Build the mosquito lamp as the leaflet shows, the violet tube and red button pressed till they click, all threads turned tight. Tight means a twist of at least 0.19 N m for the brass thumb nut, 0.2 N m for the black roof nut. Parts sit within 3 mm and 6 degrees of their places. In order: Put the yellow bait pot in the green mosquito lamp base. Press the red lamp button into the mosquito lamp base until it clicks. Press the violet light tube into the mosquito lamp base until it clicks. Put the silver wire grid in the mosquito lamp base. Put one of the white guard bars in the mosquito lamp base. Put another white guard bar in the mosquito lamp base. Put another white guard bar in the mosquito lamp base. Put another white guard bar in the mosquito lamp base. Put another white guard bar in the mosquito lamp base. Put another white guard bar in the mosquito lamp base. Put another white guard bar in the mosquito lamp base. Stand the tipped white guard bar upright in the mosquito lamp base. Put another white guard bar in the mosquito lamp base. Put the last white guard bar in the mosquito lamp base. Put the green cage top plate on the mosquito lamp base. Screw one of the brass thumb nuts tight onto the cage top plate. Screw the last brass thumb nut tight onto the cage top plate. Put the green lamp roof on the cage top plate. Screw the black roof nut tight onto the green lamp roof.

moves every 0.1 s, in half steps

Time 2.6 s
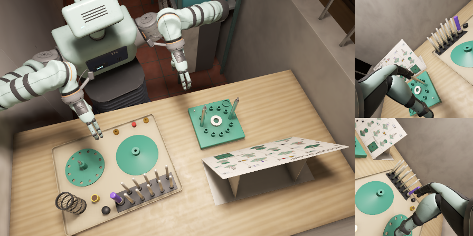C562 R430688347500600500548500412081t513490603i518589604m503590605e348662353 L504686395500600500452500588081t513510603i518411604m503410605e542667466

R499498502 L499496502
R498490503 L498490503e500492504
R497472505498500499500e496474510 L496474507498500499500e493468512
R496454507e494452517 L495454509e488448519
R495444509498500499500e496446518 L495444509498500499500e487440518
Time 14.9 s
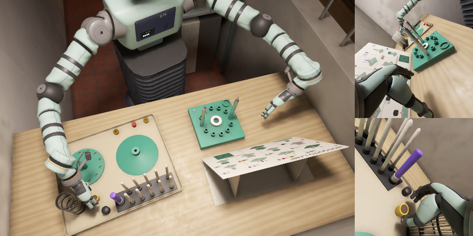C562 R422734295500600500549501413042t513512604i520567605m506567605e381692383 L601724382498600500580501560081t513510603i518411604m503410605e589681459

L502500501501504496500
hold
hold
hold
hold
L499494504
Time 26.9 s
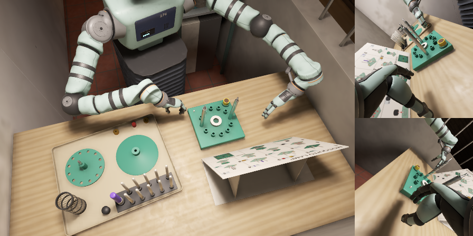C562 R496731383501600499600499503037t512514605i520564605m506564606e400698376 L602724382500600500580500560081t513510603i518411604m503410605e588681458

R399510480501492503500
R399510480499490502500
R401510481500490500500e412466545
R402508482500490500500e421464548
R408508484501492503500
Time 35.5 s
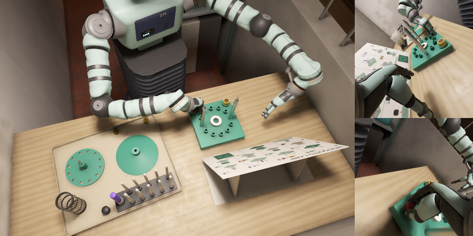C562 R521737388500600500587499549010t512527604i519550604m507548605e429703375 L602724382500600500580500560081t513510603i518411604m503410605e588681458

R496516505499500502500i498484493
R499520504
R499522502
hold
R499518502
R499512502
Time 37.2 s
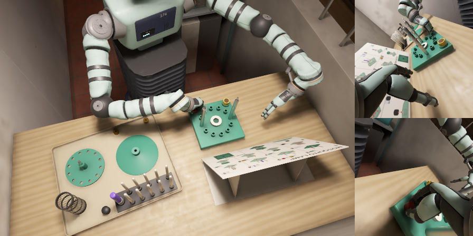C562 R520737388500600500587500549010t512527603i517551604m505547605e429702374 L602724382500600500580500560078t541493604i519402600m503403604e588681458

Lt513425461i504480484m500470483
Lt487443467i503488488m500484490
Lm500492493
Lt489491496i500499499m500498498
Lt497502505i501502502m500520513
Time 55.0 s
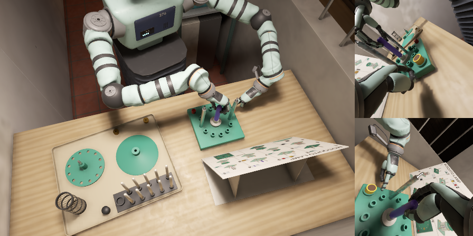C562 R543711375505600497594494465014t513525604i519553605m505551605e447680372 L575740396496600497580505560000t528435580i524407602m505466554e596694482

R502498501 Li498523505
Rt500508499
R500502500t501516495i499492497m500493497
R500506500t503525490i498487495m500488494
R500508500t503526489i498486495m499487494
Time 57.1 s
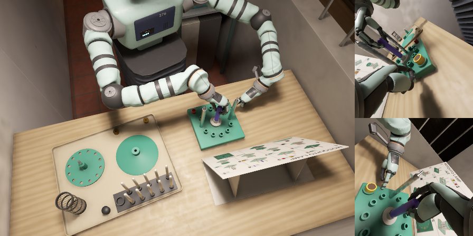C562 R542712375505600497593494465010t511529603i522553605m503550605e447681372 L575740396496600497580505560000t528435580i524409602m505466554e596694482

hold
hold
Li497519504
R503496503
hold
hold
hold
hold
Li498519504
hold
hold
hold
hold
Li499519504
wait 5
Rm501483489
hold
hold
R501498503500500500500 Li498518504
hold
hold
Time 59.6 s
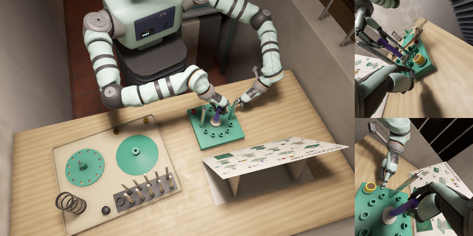C562 R542712375505600496593494465010t511529603i522554605m504550605e446681372 L575740396496600497580505560000t528435580i525408602m505466554e596694482

R503498503 Li497519504
R502498501500500500500
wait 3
R504496506t505528486i496485495m500485491
R506496506502500501500t502513496i498494499m500493497 Li498520504
R505492508t500499500i500501500m500501500
R506484506503498499500t500499500 Li498520504
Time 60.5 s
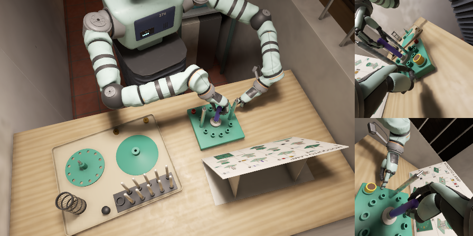C562 R542712375504600497593495464014t511527604i522555605m504552606e447680372 L575740396496600497580505560000t528435580i524408602m505466554e596694482

R504468506t500499499i500502499m500501499
R501450503t501500499i500503500m500501499 Li498520505
R495428496t501497499i500505500m500503499
R483418489499502502500t501490501i500510501m501511500 Li498521505
R460438475499504502500t501485501i499514500m501515500
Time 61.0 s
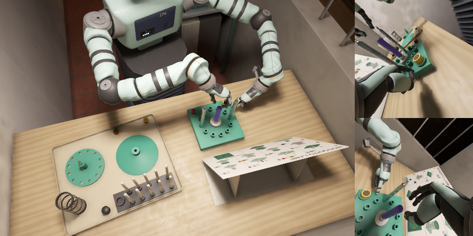C562 R540695374505600497593495464029t512520604i522563605m504560606e446671371 L575740397496600497580505560000t528435580i524406601m505466554e596694482

R438464459500506500500t501482501i499517500m501518500 Li498523505
R421488448502510501500t501482501i499518500m501518500
R412502443502510501500t501484500i499514500m501515499
R412508443501510503500i499507500m500509500
R413510445501510503500t500495500i499501500m500504500 Li497524505
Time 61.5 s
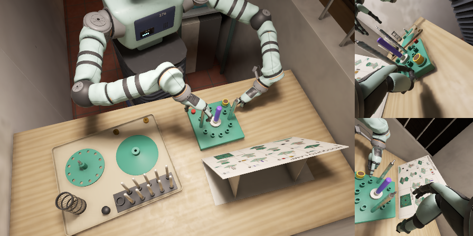C562 R517694359504600497590495456074t513497604i520584605m505582605e425670367 L575740396496600497580505560000t528435580i524406601m505466554e596694482

R414508443501510503500
R412508443501510503500
R412508443501510503500
R414510443501510503500 Li498525505
R414508443499510502500
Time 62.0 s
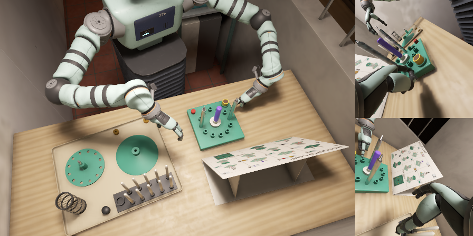C562 R492697343503600498585496448075t513496605i520583606m505583606e403671370 L575740396496600497580505560000t528435580i524407602m505466554e596694482

R413508445499510502500
R413508445501510503500
R416508444501510503500 Li497525504
R416508444501510503500
R414508443501510503500
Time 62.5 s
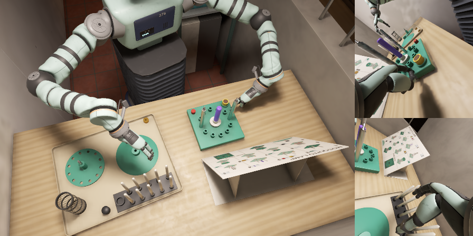C562 R467700327502600499580498440075t513496605i520583606m505583606e387670377 L574740396496600497580505560000t528435580i524408602m505466554e596694482

R414508443499510502500
R415506446500510500500
R415506446501510503500 Li498524504
R416508444501510503500
R416508444499510502500
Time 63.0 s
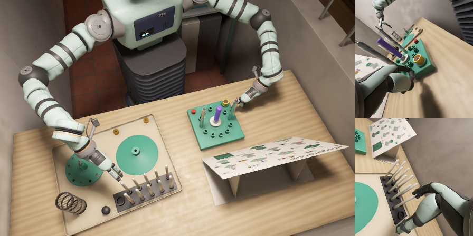C562 R443702311501600499574498433075t513496605i520583606m505583606e379669382 L574740396496600497580505560000t528435580i524408602m505466554e596694482

R416506444499510502500
R415506446501510503500
R415506446499510502500
R417508447499510502500 Li498523504
R423508449501510503500
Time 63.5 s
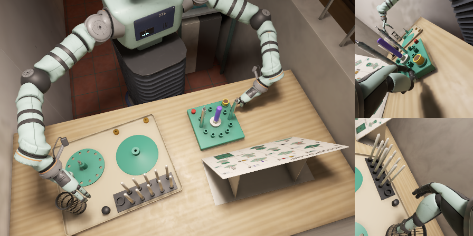C562 R418705296501600500567499426075t513496605i520583606m505583606e380671381 L574740396496600497580505560000t528435580i524408602m505466554e596694482

R435504455499508502500
R449502465499506502500
R465500474499506502500
R478500484
R492498493
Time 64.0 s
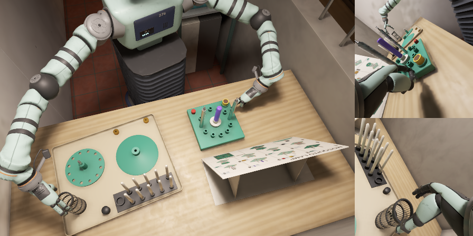C562 R406706288501600500564499423075t513496605i520583606m505583606e388672376 L574740396496600497580505560000t528435580i524408602m505466554e596694482

hold
Li498522505
hold
hold
hold
R503496503 Li498522504
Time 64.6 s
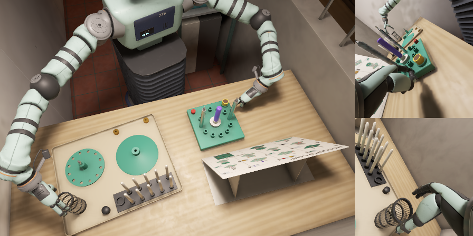C562 R406706288501600500564500423075t513496605i520583606m505583606e389672376 L575740396496600497580505560000t528435580i525408602m505466554e596694482

Li497521504
hold
Li497522504
R506496502
hold
hold
Li498523504
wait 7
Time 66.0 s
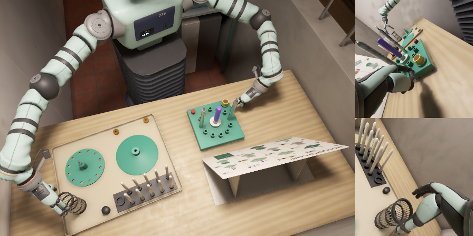C562 R406706288501600500564500423075t513496605i520583606m505583606e388672376 L574740396496600497580505560000t528435580i524408602m505466554e596694482

hold
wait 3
R502514505499500502500
R502530507
R501530504
R503522503
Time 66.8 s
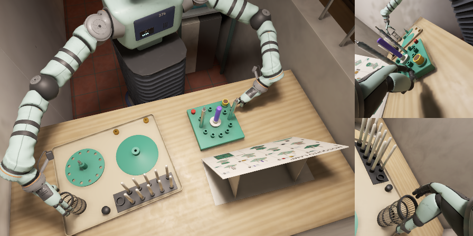C562 R406712288500600500564500423075t513496605i520583606m505583606e387675377 L574740396496600497580505560000t528435580i524408602m505466554e596694482

R504512501
R504502501
hold
hold
hold
hold
hold
hold
hold
hold
hold
hold
hold
Li498522504
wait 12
Li497521504
Rm500499500
Rt500504500i500496500m500496500
hold
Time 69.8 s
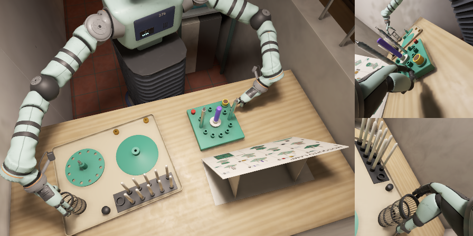C562 R406713288500600500564500423072t513497605i520582606m505581606e387676377 L574740396496600497580505560000t528435580i524408602m505466554e596694482

Rt500504500i500496500m500496500
Rt500503500i500496500m500495500
Rt500504500i500496500m500495500
Ri500496500m500495500
Rt500503500i500496500m500495500
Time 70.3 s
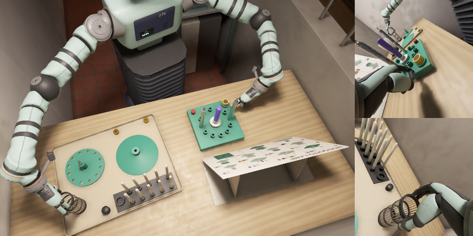C562 R406713288500600500564500423059t513503605i520575606m505574606e387676377 L574740396496600497580505560000t528435580i524408602m505466554e596694482

Rt500503500i500496500m500495500
Rt500503500i500496500m500495500 Li499522505
Rt500503500i500496500m500499500
Rt500499500i500496500
Rt500502500i500500499m500498499
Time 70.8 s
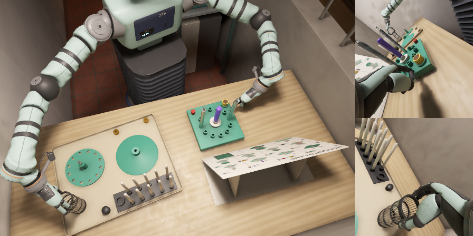C562 R406713288500600500564500423054t513503605i520570606m505571606e387676377 L575740396496600497580505560000t528435580i524407602m505466554e596694482

Rt500507500i500498500m500496499
R503496503t501513500i500497500m500494499
R510480508t500512500i500496500
R521458512i500495500m500493499
R544448526499496502500
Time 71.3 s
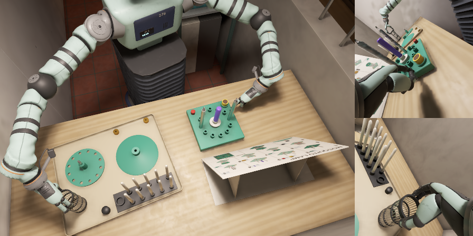C562 R409708290500600500564500423052t513506605i520570605m505570605e385674378 L574740396496600497580505560000t528435580i525407602m505466554e596694482

R569452544502492501500
R585458554502490501500i499495500
R590460558500490500500 Li498523504
R590460558501490498500e491480507
R590460556503490499500e502478501 Li497523504
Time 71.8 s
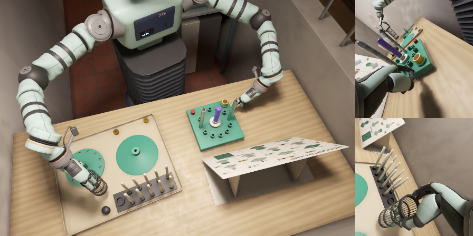C562 R432697304499600500571500429052t513505605i520570606m505569605e379668381 L574740396496600497580505560000t528435580i525407602m505466554e596694482

R590460556503490499500 Li497524504
R592460557500490500500
R592460557500490500500
R592460557501490498500
R590460556501490498500
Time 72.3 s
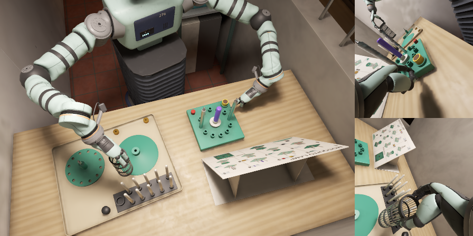C562 R456687320499600500577500436052t513505605i520570606m505569605e384664379 L574740396496600497580505560000t528435580i524407601m505466554e596694482

R590460556502490501500 Li497524505
R590460556502490501500
R590460556501490498500
R590460556501490498500
R590460556500490500500
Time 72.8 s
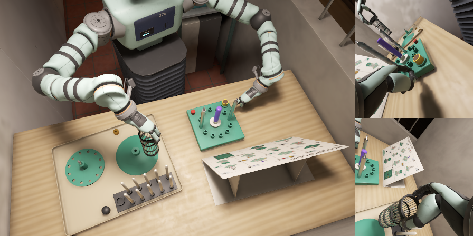C562 R478677333499600500582501443052t513505605i520570606m505569605e397661373 L574740396496600497580505560000t528435580i524407602m505466554e596694482

R589462554500490500500
R591462554500490500500 Li498525504
R590460556501490498500
R590460556501490498500
R588462555500490500500
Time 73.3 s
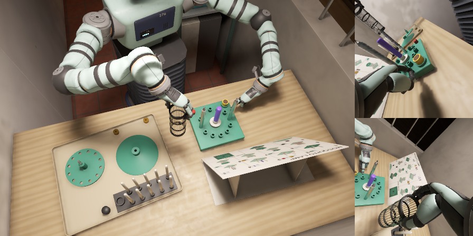C562 R505666350499600501587501451052t513505605i520570606m505569605e417654369 L574740396496600497580505560000t528435580i524408602m505466554e596694482

R588462555500490500500t501511499m500494499
R590462556500490500500
R588462555500490500500
R588464555499492497500
R590468556499492497500
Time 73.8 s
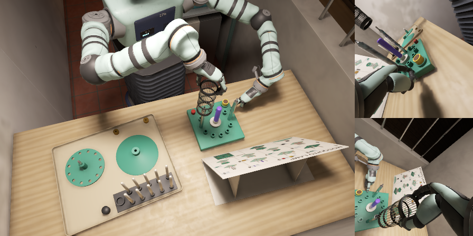C562 R529656365499600500591501459052t513505604i520570606m505569605e440646373 L575740396496600497580505560000t528435580i524408602m505466554e596694482

R585490554500490500500
R574518548500492500500
R554542532501494498500
R530556517 Li498524505
R512552509
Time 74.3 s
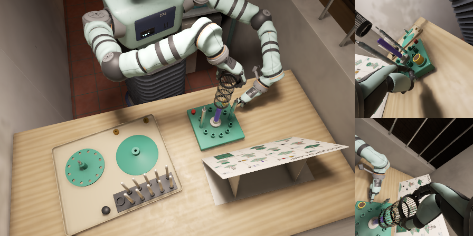C562 R544665375499600501594501465052t513505604i520570606m505569605e455648377 L575740396496600497580505560000t528435580i524408602m505466554e596694482

R503538503
R500522500
hold
Li497523504
R502498501
hold
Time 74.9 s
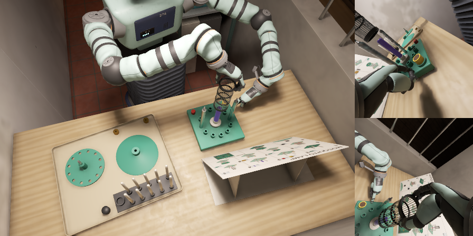C562 R544669375499600501594501465052t513505604i520570606m505569605e454651376 L575740396496600497580505560000t528435580i524408602m505466554e596694482

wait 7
Li498523503
hold
hold
Li498524504
Li498523504
hold
hold
hold
Li498524505
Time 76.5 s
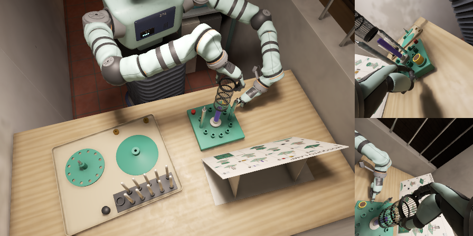C562 R544669375499600501594501465052t513505604i520570606m505569605e454651376 L575740396496600497580505560000t528435580i524408602m505466554e596694482

hold
Li497525505
Li497524504
hold
hold
hold
Li498523504
hold
hold
hold
hold
Li498522504
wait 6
Li498521504
hold
hold
hold
hold
Rt499511500
hold
hold
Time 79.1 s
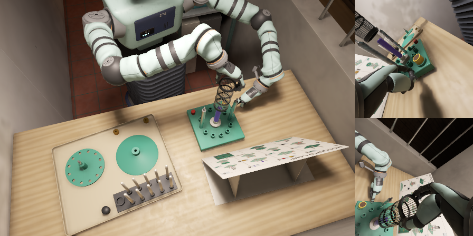C562 R544669375499600501594501465052t512505605i520570606m505569605e454651376 L575740396496600497580505560000t528435580i524408602m505466554e596694482

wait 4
Li498521505
hold
Rt501511500
Li498521505
hold
Li497522504
R496504501499500497500
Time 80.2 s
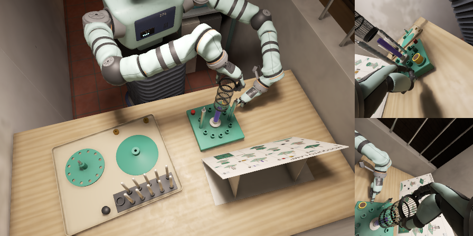C562 R544669375499600500594501465052t512505605i520570606m505569605e454651376 L575740397496600497580505560000t528435580i524406602m505466554e596694482

R480522501498498495500
R474546501499498491500
R482572498500500489500
R494588498501500492500 Li498523505
R502592501
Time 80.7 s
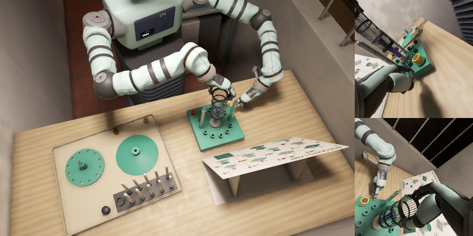C562 R540687375507600499594493465052t512505605i520570606m505569605e446663371 L575740396496600497580505560000t528435580i524407602m505466554e596694482

R501584503
R501568503
R499550502500500500500 Li498524505
R497532501499500497500
R497518503t502511500
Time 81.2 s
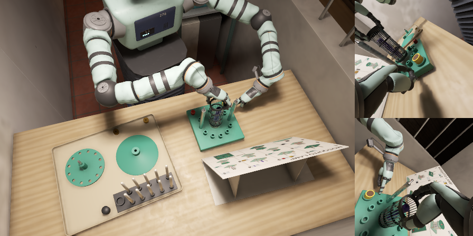C562 R540702375508600499593492465052t513505605i520570606m505569605e443674370 L575740396496600497580505560000t528435580i524406602m505466554e596694482

R497508501 Li498525504
R503504499
R507502498
R511500498501500503500 Li498525504
R515502495503500510500
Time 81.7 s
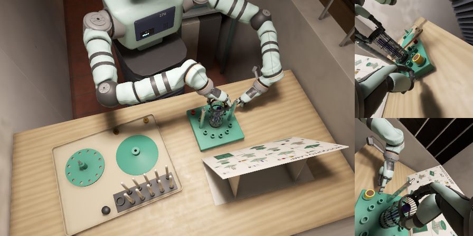C562 R541704375507600500594494465052t514505605i520570606m505569605e444675370 L575740396496600497580505560000t528435580i524408602m505466554e596694482

R517506493504500512500
R514508497503500510500
R507510498
R502510501t499511499 Li498525505
R500506500
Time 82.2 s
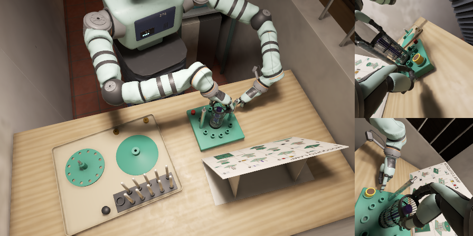C562 R543706374501600502594500465052t513505605i520570606m505569605e449674372 L575740396496600497580505560000t528435580i524408602m505466554e596694482

R500502500
hold
hold
hold
Li498524504
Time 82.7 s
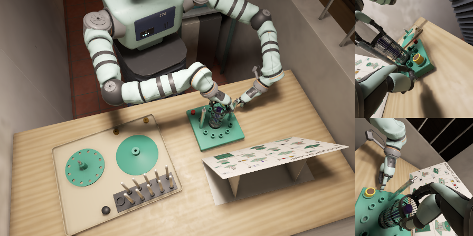C562 R543707374501600501594500465052t512505604i520570606m505569605e448674372 L575740396496600497580505560000t528435580i525408602m505466554e596694482

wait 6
Rt502511500
hold
hold
Li497523504
hold
hold
hold
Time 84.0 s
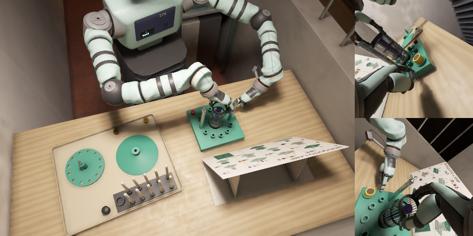C562 R543707374501600501594500465052t514505604i520570606m505569605e448674372 L575740396496600497580505560000t528435580i524408602m505466554e596694482

hold
hold
hold
Rt500511500
hold
hold
hold
hold
hold
hold
Li497522503
hold
hold
Li498523504
Li498524504
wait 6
Li498524505
hold
hold
Rt499511500m501494500 Li498523505
hold
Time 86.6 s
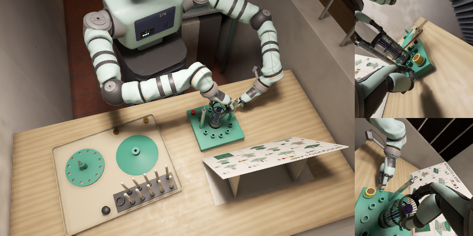C562 R543706374501600501594500465052t513505605i520570606m505569605e448674372 L575740396496600497580505560000t528435580i524408602m505466554e596694482

hold
Li498522504
hold
Li498522504
Rt502512500m500494499
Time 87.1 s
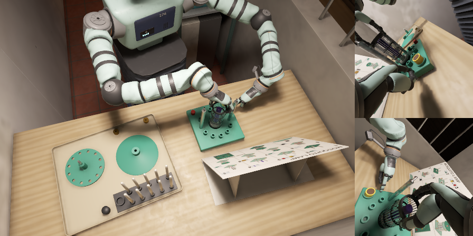C562 R543706374501600501594500465052t512505605i520570606m506569606e448674372 L575740396496600497580505560000t528435580i524408602m505466554e596694482

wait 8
Li498521504
hold
hold
Li498522503
Rt503512500
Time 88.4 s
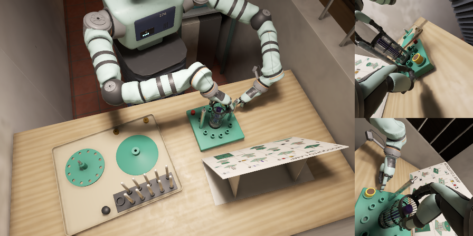C562 R543706374501600501594500465052t512505605i520570606m506569606e448674372 L575740396496600497580505560000t528435580i524407602m505466554e596694482

hold
Li498523504
hold
Li498523504
hold
hold
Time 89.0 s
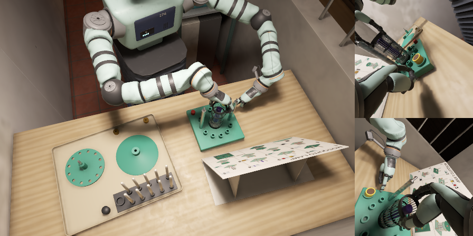C562 R543706374501600501594500465052t514505605i520570606m506569606e448674372 L575740396496600497580505560000t528435580i524408601m505466554e596694482

Rt500511500
hold
Li498524505
hold
hold
Li498523505
hold
Li497522505
hold
hold
Li497522504
hold
hold
Li498522504
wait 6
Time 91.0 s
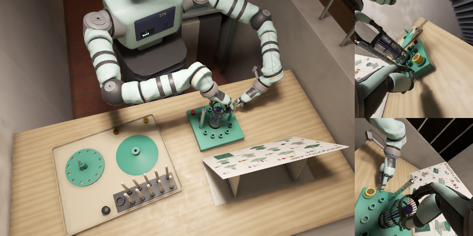C562 R543706374501600501594500465052t513505605i520570606m506569606e448674372 L575740396496600497580505560000t528435580i524408602m505466554e596694482

hold
hold
hold
hold
hold
hold
hold
Li498523504
hold
Li498523503
hold
hold
hold
Li498522504
hold
hold
Li498522505
hold
Li498523505
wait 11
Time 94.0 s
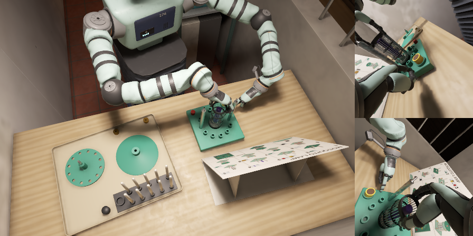C562 R543706374501600501594500465052t513505605i520570606m505569606e448674372 L575740396496600497580505560000t528435580i524408602m505466554e596694482

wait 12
Rt500512500m499494499
hold
hold
hold
hold
hold
hold
Li497523504
hold
hold
hold
hold
hold
R502500501500502500500t500510500i500496500m500495499
Rt500505500i500498500m500498500
R502496501t500499500i500501500m500501500
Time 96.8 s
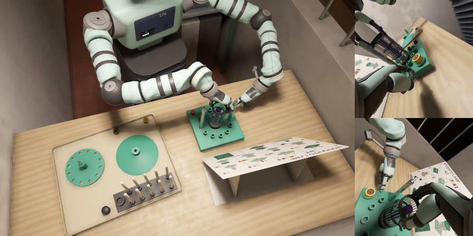C562 R543706374501600501594500465052t513505605i520570606m505570606e448674372 L575740396496600497580505560000t528435580i524408602m505466554e596694482

R500490500
R500484500t500498500i500502500m500502500
R500480500500498500500t500498500i500502500m500502500
R502472501t500496500i500504500m500504500
R502466501t500494500i500508500m500509500 Li498523505
